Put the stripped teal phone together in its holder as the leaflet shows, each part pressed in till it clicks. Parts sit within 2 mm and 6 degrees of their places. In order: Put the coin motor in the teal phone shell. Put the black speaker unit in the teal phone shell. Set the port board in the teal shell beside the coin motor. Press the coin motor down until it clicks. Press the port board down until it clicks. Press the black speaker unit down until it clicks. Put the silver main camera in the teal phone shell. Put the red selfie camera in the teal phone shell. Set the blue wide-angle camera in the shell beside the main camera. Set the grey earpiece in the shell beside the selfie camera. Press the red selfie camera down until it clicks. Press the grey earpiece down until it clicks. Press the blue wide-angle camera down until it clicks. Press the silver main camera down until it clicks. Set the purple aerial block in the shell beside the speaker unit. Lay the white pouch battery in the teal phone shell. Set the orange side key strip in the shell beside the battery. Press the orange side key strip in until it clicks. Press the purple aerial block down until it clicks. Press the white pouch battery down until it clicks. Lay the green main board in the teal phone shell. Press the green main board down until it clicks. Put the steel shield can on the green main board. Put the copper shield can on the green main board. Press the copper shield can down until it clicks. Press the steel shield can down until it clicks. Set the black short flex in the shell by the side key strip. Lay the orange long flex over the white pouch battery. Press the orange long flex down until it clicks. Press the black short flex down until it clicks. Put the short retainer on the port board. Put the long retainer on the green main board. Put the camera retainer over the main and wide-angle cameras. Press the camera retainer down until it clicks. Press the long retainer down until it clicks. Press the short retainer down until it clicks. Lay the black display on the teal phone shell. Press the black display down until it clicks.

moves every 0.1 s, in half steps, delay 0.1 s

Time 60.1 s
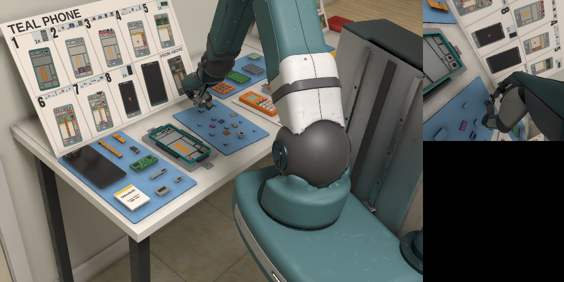C536 R499664521527592528429500570012t517527607i517565608m506544567e523542443

hold
R500500500
hold
B497500502
B492500504
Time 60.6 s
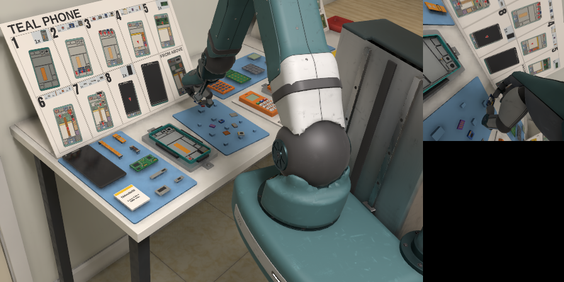C536 R499664521527592527429500570012t517527607i517565608m506544567e523541442

B486500508
B481500512
B475500516
B469499519
B463499523
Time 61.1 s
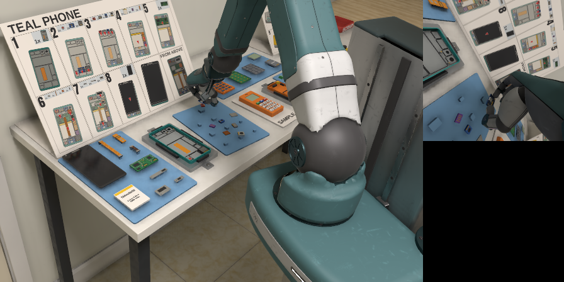C536 R503664523527592528426500568012t517527607i517565608m506544567e528541444

R500500500 B458499524
B454499526
B449499530
B445498532
B440498535
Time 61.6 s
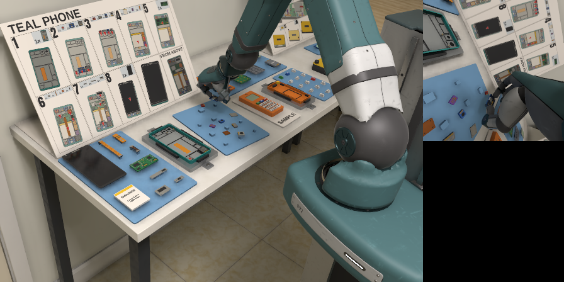C536 R511664528524592531420500560012t517527607i517565608m506544567e543541451

B436498536
B433498538
B430497540
B428497542
B425497542
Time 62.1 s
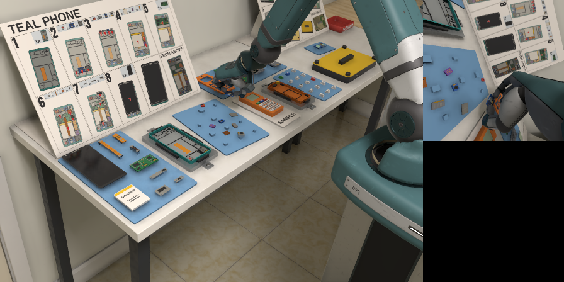C536 R522664537519592534413500549012t517527607i517565608m506544567e564541465

B423497543
R498500499 B422496545
B421496546
B421496544
R499500502500500500500 B421497543
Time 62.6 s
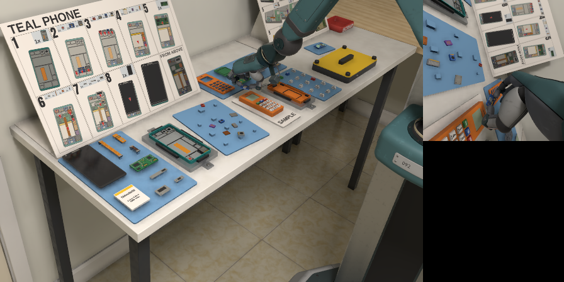C536 R534664549513592536406500534012t517527607i517565608m506544567e587541484

B421497544
B422497545
B423496545
B426497543
B428497540
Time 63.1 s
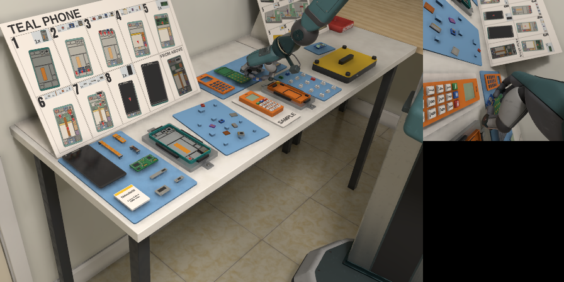C536 R544664563507592538402500519012t517527607i517565608m506544567e606541508

B430497539
B433497539
B437497535
B441498533
B444498530
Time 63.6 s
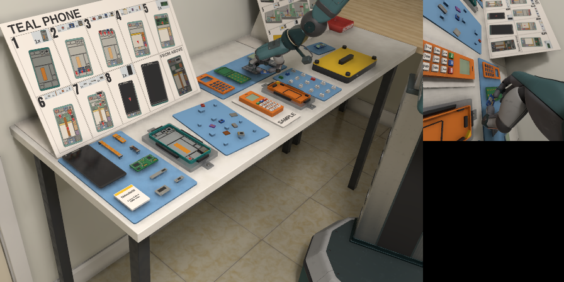C536 R550664576502592539400500505012t517527607i517565608m506544567e620541531

B448498528
B453498527
B458499523
R500500500 B464499519
B469499517
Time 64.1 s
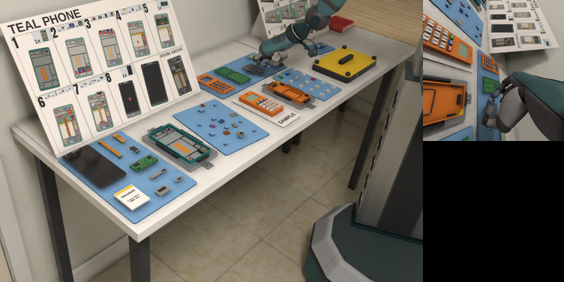C536 R554664587498592539400500495012t517527607i517565608m506544567e628541549

R502500501 B475499515
B480499510
B486499507
B492499504
hold
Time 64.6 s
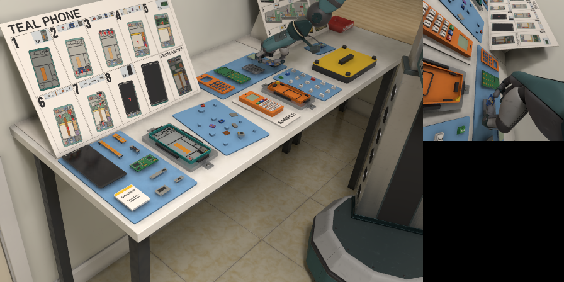C536 R555664592497592539400500491012t517527607i517565608m506544567e631541559

hold
hold
hold
hold
hold
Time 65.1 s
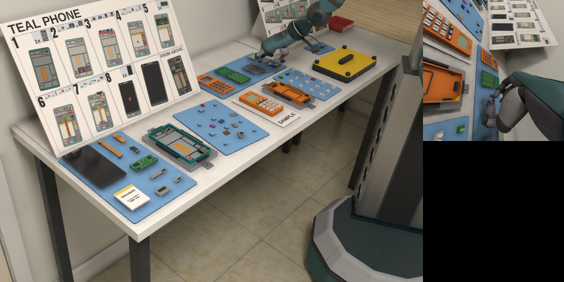C536 R555664592497592539400500491012t517527607i517565608m506544567e631541559

hold
hold
R493500484500496500500 B500500500
R484500466500492500500
R471500440500486500500
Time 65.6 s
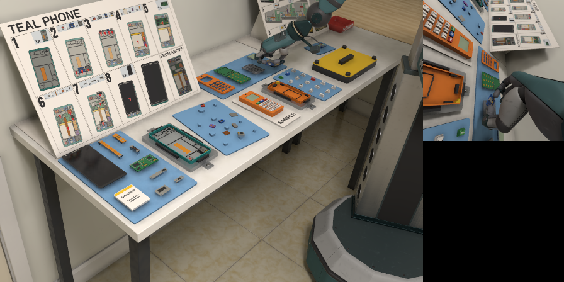C536 R554664590496592539401500489012t517527607i517565608m506544567e631541559

R463502423500482500500
R457502408500480500500
R452502401500478500500
R450500397500478500500
R451502395500478500500
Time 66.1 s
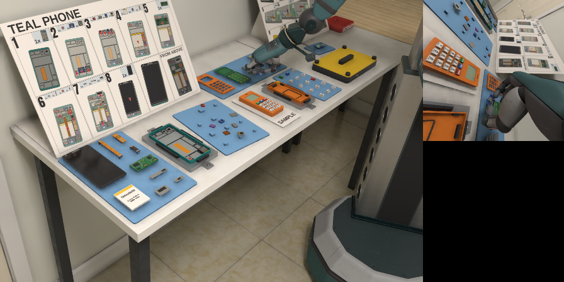C536 R544664570490592538404501473012t517527607i517565608m506544567e627542551

R451500395499480502500
R451500395499480502500
R450502394499480502500
R451502395500480500500
R451502395500480500500i501496498m500500501
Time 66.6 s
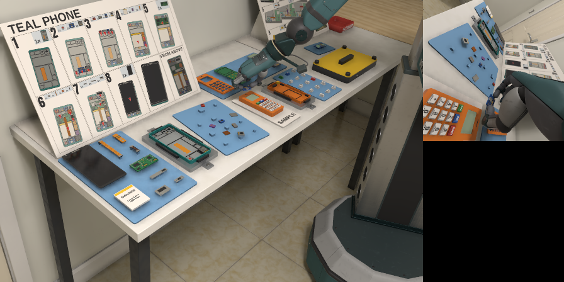C536 R531664544483592536410500457012t517527607i517565608m506544567e622546540

R451500395499482502500
R451500395499482502500
R453500397499482502500
R451500395499482502500m500500499
R451500395499484502500m500501498
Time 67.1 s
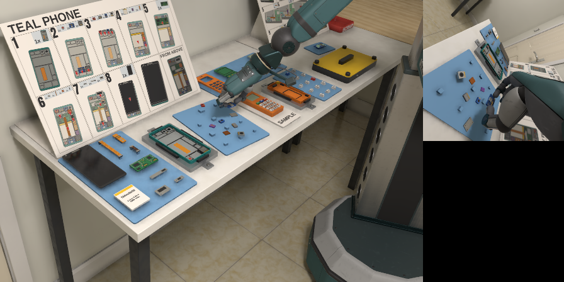C536 R518665519478592533418500443012t517527607i518565608m506544568e616554529

R453502397499484502500t500503499i501495498
R453502397499484502500m500501498
R453500397499486502500
R452500398499486502500
R455504401499486502500
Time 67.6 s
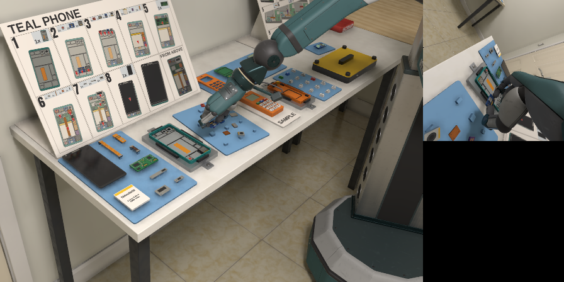C536 R505665493473592530426500433012t517527607i518565608m506545565e611566519

R458510409499488502500
R471522435499492502500
R483534460
R494536485499498502500
R499528494t500502499i500496498
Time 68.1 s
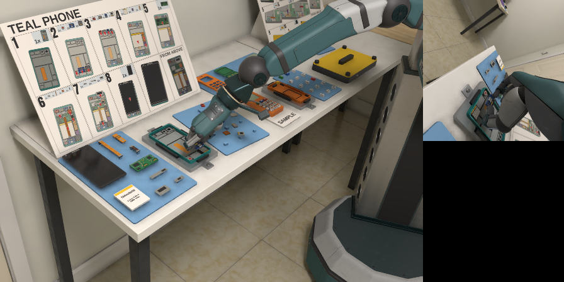C536 R497670476471592528431500428012t517527607i518565608m506545565e607584511

R501516498t500501499i500497498
Rm500499501
Rm500499502
hold
hold
R497504500502498501500
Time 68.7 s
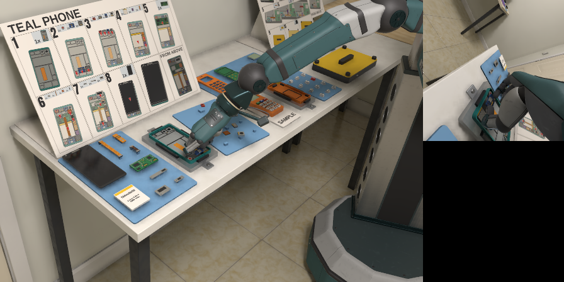C536 R497673476471592528431500427012t517527607i517565608m506544567e606588510

R496508502
R497510500502498501500
R499508502
R500506500
R500504500
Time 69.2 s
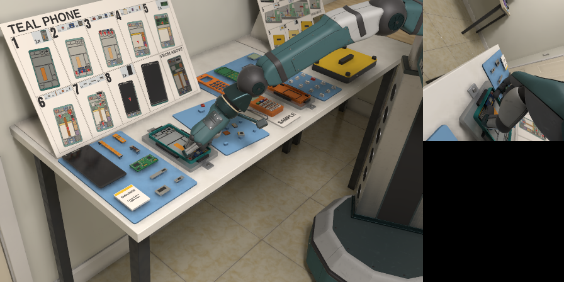C536 R496675476469591528432500427012t517527607i517565608m506544567e606589510

hold
Ri500498499m500500501
Ri500499500
Rt500499500i500501500m500500499
Rt500496501i500503500m500500499
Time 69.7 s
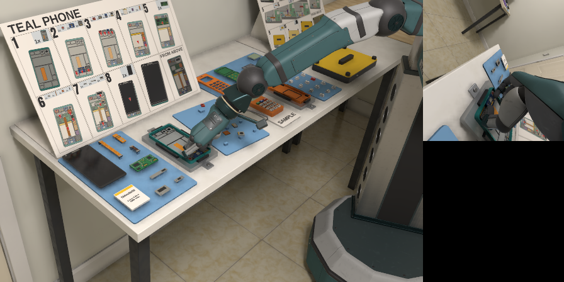C536 R496675476469591528432500427012t517527607i517565608m506544568e606590510

Rt499494502i499505500
Rt499497500m500500503
Rt500499499m500500505
hold
Rt500501499m500500504
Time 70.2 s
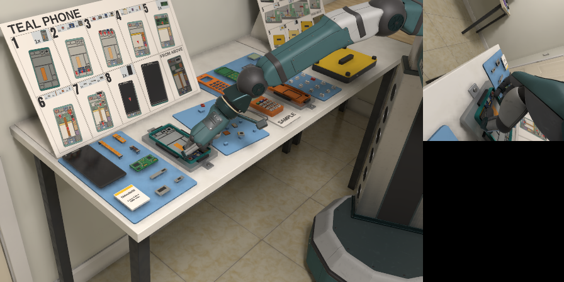C536 R496675476469591528432500427019t517523607i517570608m506544570e606590510

R500492500
R502484501m500500502
R507472501
R512466502
R517456501
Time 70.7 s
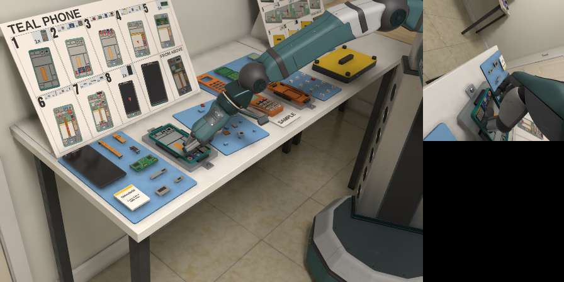C536 R497671476469591528432500426018t517523607i517570608m506544574e606587510

R520456501
R513470500
R504488501
hold
hold
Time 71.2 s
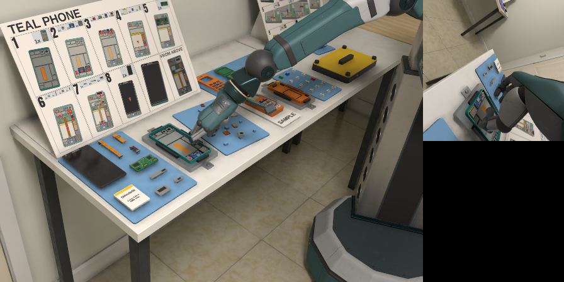C536 R500664476469591528432500426018t517523607i517570608m506544574e609577511

hold
Rt513507503i500508503m500500506
Rt536524500i500531509m498510532
Rt548543489i504555501m497553551
Rt537557475i507557490m498597529
Rt508559466i508541481m500598495
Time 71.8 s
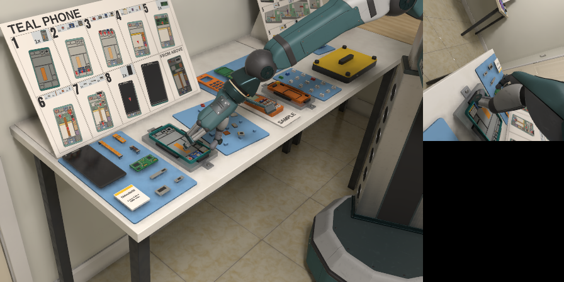C536 R500664476469591528432500426024t560552605i518613616m503570620e609577511

Rt491543472i507516489
Rt488522484i504506494m501513491
Rt493505498i503498502m500492506
Rt495492511i503492508m500450521
Rt490484518i502479517m501406497
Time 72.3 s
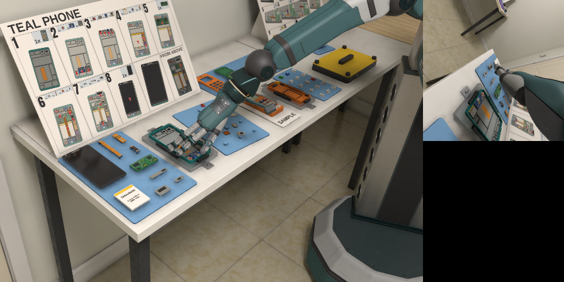C536 R500664476469591528432500426023t559602574i527639601m504641612e609577511

Rt480479518i502475517m501407457
Rt480484511m500442442
Rt484491504i500488506m500484460
Rt492497501
Rt498497501m500500493
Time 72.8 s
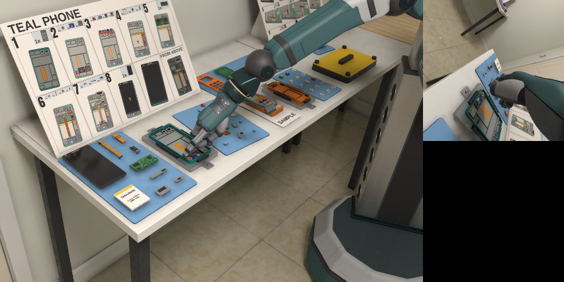C536 R500664476469591528432500426000t534580594i529611621m505539570e609577511

R501500498m500501495
R504504501491510498500t500498500
R510510503484520494500
R512512507479524493500
R513514506478526492500
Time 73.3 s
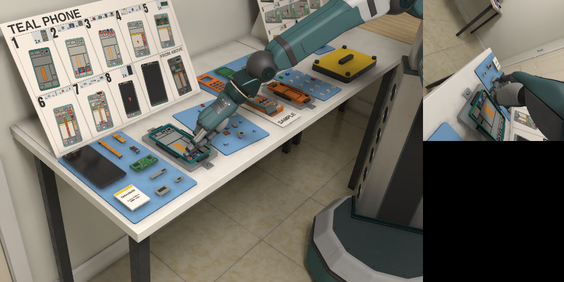C536 R502666477474594524426496433000t533578595i529610621m505540564e609576511

R513514506478526492500
R513514506478526492500
R512514507478526495500
R512512507478526495500
R512512507479524493500
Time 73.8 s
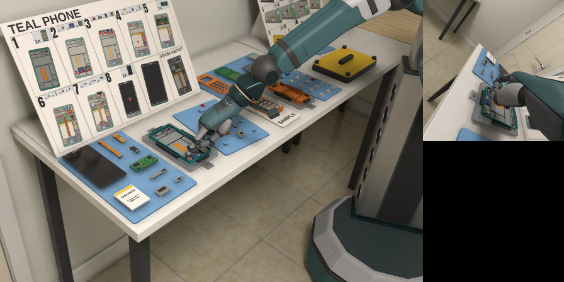C536 R505669478483598509412489453000t533578594i529610621m505540564e609574512

R512514507479524493500
R511518506484520494500
R507520504487514497500
R504518501494508498500
R503514500
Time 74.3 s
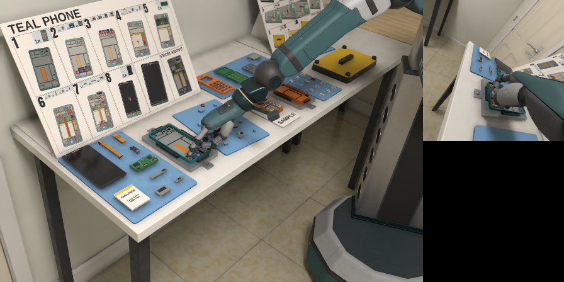C536 R508674478488599497405488470000t533578594i529610621m505540564e609574513

hold
R500502500500500500500
R502510501
R504520501
R504524501
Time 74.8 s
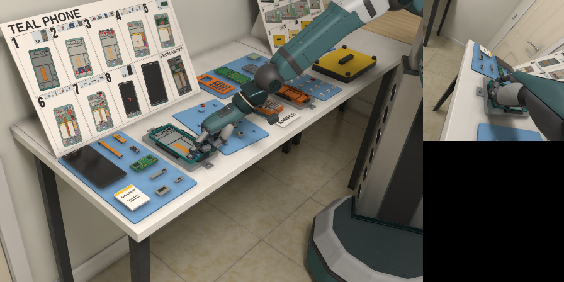C536 R508676478488599496405488471000t533578594i529610621m505540564e609575513

R506528502
R506532502
R506536502i500495502
R505536504i500495502
R505538504
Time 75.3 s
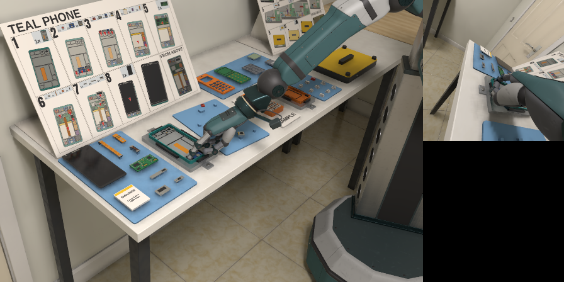C536 R509678478484599495406483471000t533578594i528616619m505540564e608576513

Ri501493503
R502532504i501492504
R497518503i502490505
R493504502i502489505
R492492501i502488505
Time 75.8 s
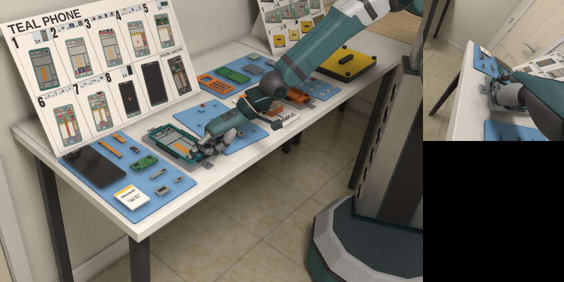C536 R509678478483598494406482472000t533578594i528616619m505540564e608576513

R494482501i501487505
R497476500i500488504
R499474502
R499480502i499500500
Ri499507498
